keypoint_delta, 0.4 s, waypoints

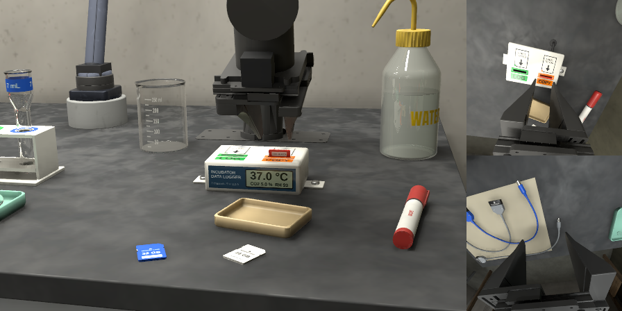R -616 103 764, -1 100 1, 97 2 -25, 75. L 42 153 688, 4 98 22, 98 1 -22, 30. Camera 224, -1 26 97, 100 3 0

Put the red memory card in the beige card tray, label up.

L502522501504499503505500505
